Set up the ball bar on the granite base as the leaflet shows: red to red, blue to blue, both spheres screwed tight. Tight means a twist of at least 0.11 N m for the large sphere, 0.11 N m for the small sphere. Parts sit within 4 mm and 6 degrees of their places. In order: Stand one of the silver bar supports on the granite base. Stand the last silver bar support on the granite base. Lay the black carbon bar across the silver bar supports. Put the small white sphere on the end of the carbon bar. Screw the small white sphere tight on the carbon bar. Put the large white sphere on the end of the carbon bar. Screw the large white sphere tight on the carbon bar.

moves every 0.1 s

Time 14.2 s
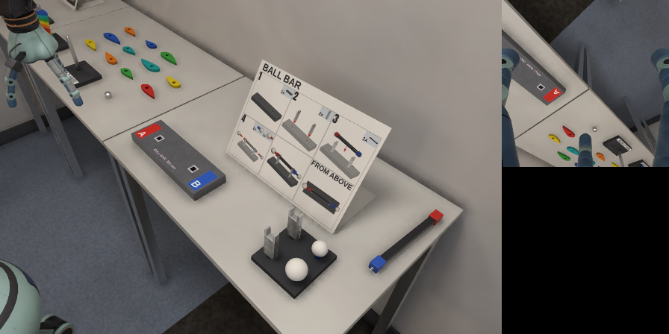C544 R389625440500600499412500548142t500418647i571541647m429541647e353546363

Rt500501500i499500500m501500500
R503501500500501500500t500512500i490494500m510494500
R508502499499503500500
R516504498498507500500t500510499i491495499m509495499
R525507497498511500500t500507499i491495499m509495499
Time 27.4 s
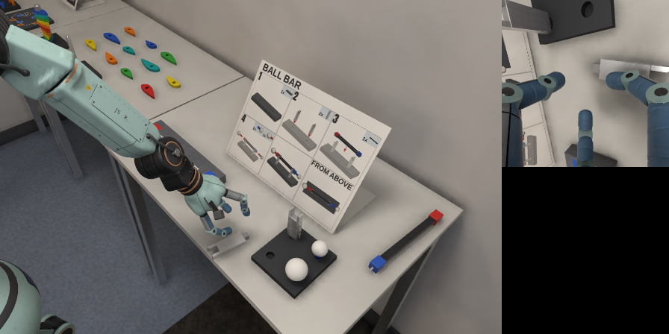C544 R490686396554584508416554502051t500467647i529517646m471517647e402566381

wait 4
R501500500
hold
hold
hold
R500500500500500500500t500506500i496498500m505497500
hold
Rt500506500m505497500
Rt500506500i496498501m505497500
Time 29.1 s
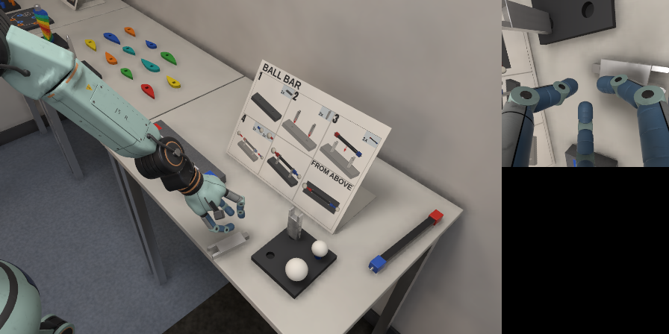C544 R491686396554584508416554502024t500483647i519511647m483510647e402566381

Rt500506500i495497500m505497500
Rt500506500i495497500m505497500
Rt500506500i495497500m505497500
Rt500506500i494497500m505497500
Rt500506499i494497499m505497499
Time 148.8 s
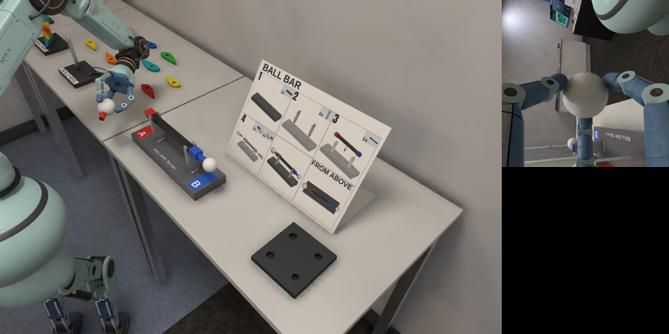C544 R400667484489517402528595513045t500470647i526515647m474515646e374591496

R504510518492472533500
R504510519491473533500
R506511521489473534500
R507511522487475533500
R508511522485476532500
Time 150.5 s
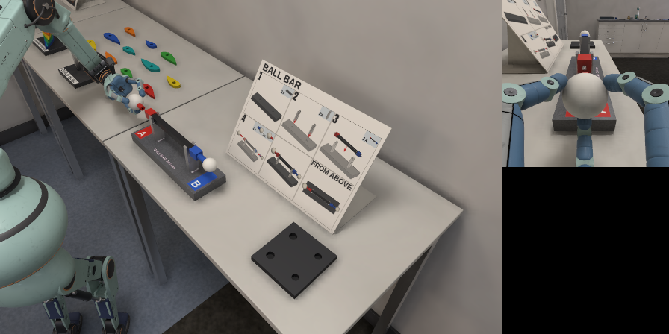C544 R412679506565500424434550444045t500470647i525515646m473514646e356605510

R501500498
R502499497
R503499497
R504499497
R504500496
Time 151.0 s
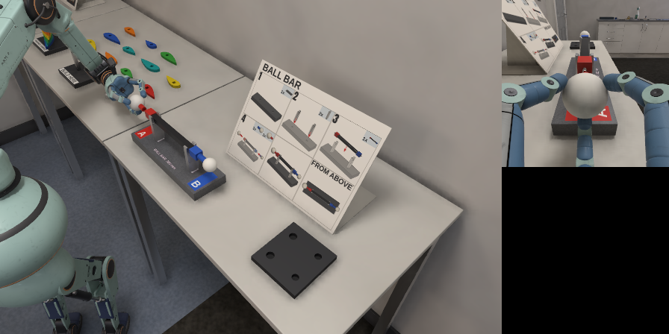C544 R413678505565500424434550444045t500470647i526515646m473514646e357604510

R504500496
R504499496
R504499496
R504500495
R503500495500501500500
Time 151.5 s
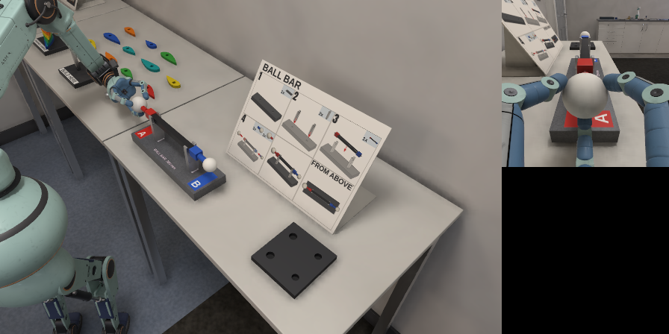C544 R415678502565500424434550444045t500470647i526515646m473514646e358603509

R503499496
R503499496
R503500497
R502500498
hold
hold
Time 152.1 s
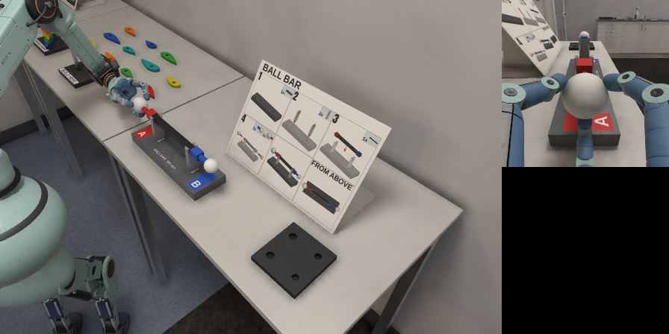C544 R416678501564500423433550444044t500470647i526515646m473515646e359603509

R502500498515500483500
R502500498529500467500
R502500497534500461500
R502500497534501461500
R502500498534501460500i485488493m517492494
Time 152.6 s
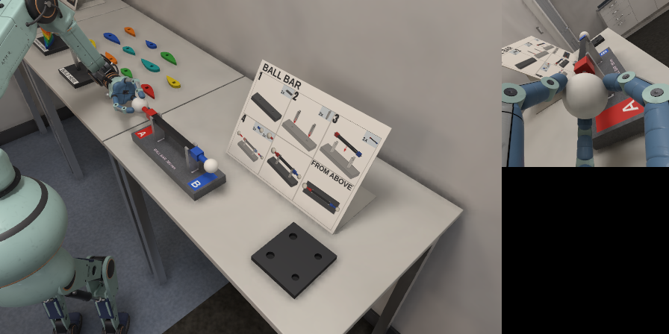C544 R416678501564500424475595479044t500470647i526515646m473515646e359603509

R502500497534501461500
R501500497535501461500
R501500497534501461500
R502500497535501460500
R502500497534500460500
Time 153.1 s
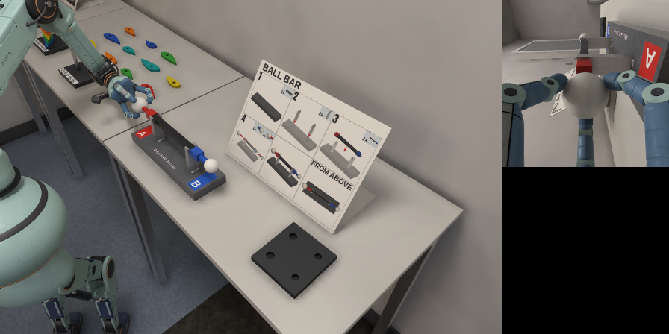C544 R416678501564500423547579539044t500470647i527514646m474515646e359603509

R502500497534501460500t500514495i484490493m515490494
R502500497534501461500
R501500499534500461500
R500501500534500462500
R500501500534500462500
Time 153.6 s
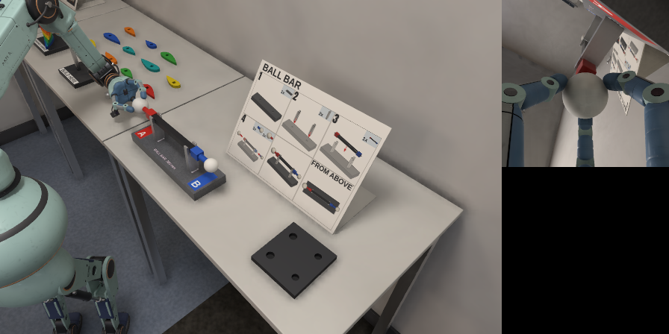C544 R417678501564500423576492564045t500470647i526514646m474515646e360603508

R500500500533500461500
R500500500534500460500
R500501500534500461500
R500500499534500461500
R500500499534500461500
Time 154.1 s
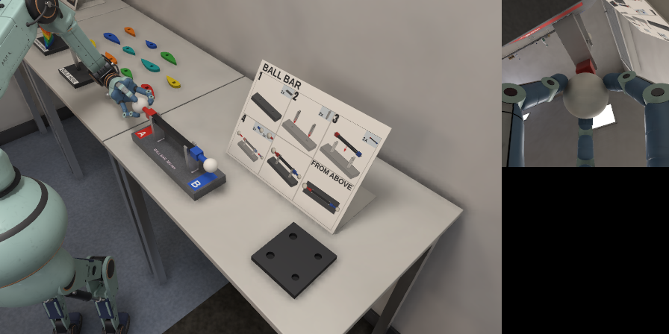C544 R417678501564500423537413531045t500470646i527515646m474515646e359603508

R501500500534501461500
R500500500531501464500
R500500499519500477500
R500500499506500492500
hold
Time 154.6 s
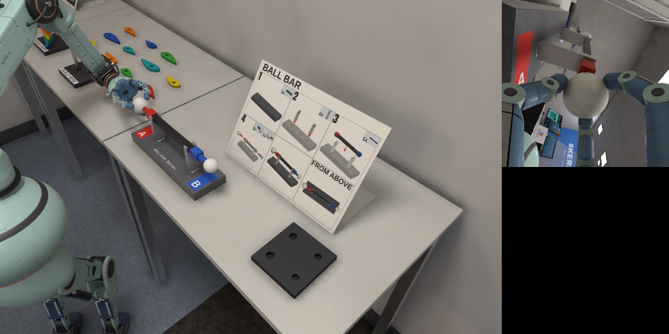C544 R417678500564500423488401490045t500470646i527515646m474515646e359603508

hold
R500501500499500501500t500510497i487493496m511492496
R500501500499500502500t500503499i496497499m504497499
R500500500499500502500t500499500i501500500m499500500
R500500499496500504500t500497500i503501500m498501500
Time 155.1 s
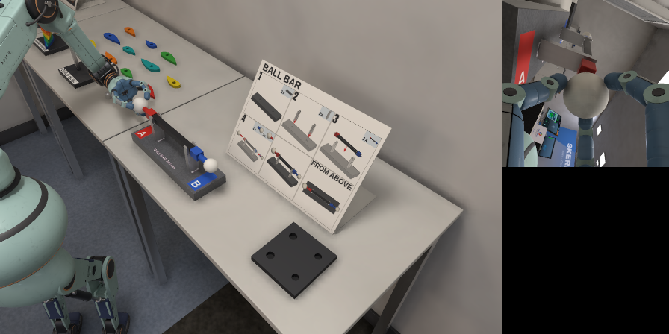C544 R417678501564500424490401491047t500469647i528516646m473516647e359603508

R500500500485500517500t500495500i504502500m496502500
R500500500473500531500i503501500
R501500500468500537500
R501500500466500539500
R500500500467500539500t500499500i500501500
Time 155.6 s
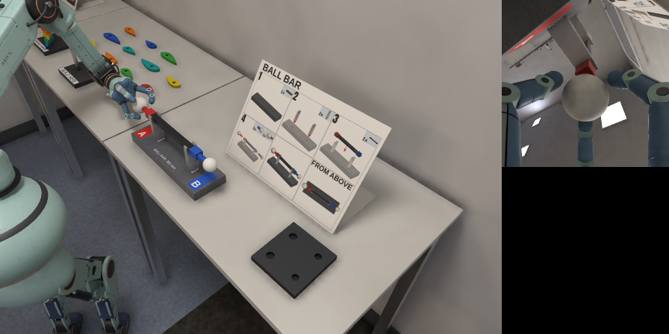C544 R417678500564500423542417536056t500464647i531517646m469518647e360603508

R500500500467500538500
R500500500467500538500
R500500500467500539500m499500500
R500500500467500539500
R500500500467499538500
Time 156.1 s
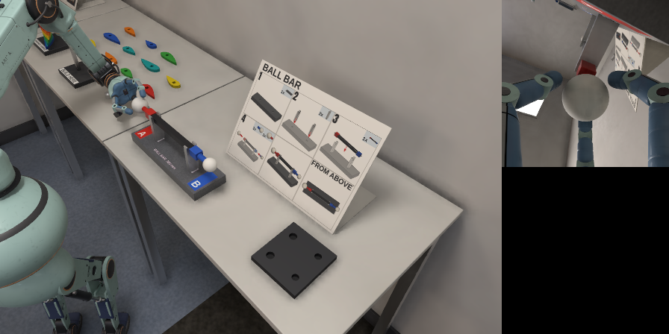C544 R417678500564500423577499564057t500464647i531518646m469518647e360603508

R500500500467499538500
R500500500467500538500
R500500500466500539500
R500500500467500538500
R499500500467500538500
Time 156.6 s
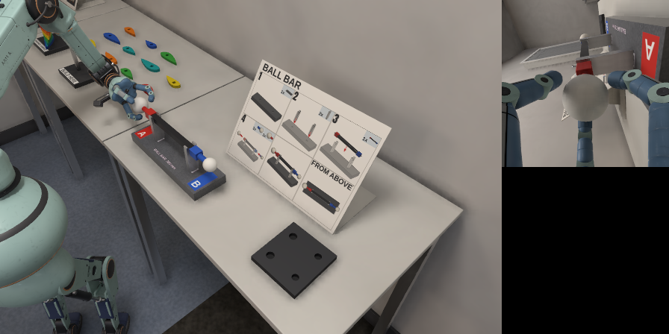C544 R417678500564500423544582537057t500464647i531518646m468518647e360603508

R499500500467500538500
R500500500467500538500
R500500500467500539500
R500500500468499538500
R500500501467499538500
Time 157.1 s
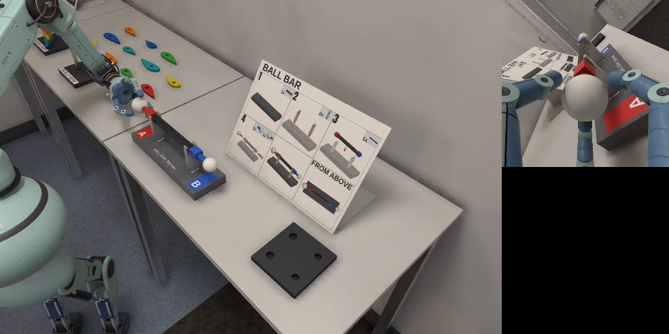C544 R417678500564500423474594479057t500464647i531518646m468518647e359603508

R500500501466500538500
R500500500467500538500
R500500500467500539500
R500500500467499539500
R500500500467499538500
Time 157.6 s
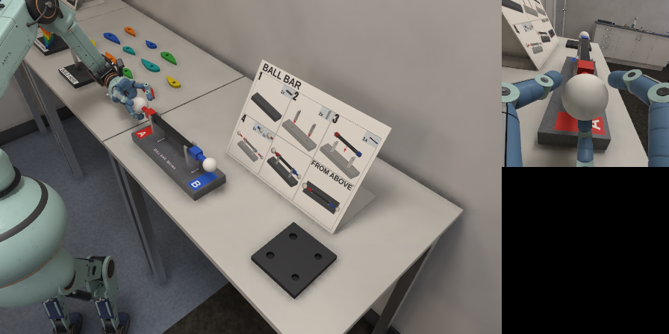C544 R417678501564500423426525438057t500464647i531518646m468518647e359603508

R500500500467500538500
R500500500467500538500
R500500500467500538500t500506500i495497500m505497500
R499500500467499539500t500502500i498499500m503499500
R499500501470500536500t500506499i492495498m508496498
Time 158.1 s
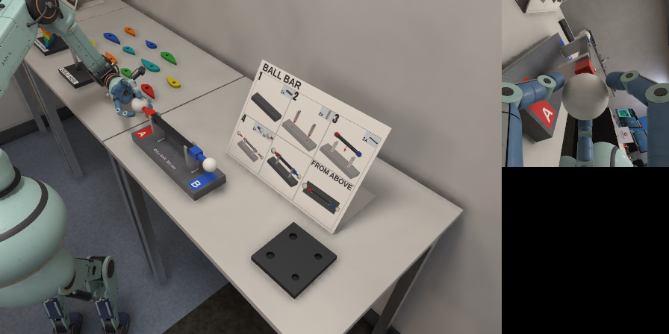C544 R417678501564500423442434452050t500467647i528517646m471516647e359603509

R500500501481500522500t500505500i496497500m505498500
Ri501500500
Rt500503499i495497499m505497499
Rt500508497i488492496m511493496
R500500499503500497500t500512495i482489493m516490493
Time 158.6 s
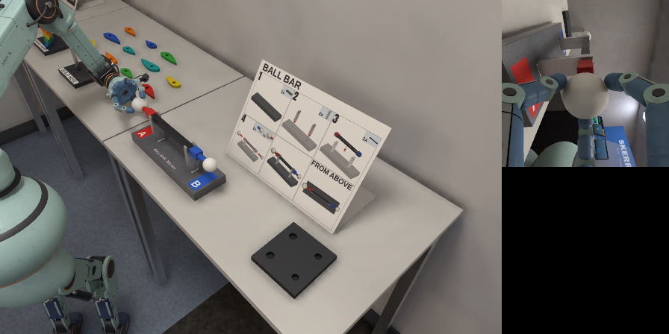C544 R417678501564500423457418464046t500469646i527516646m474515647e359603509

R500500500515500483500i484490493
R500500500528500467500
R500500500535500460500
R500500500536500459500
R500500500536501458500
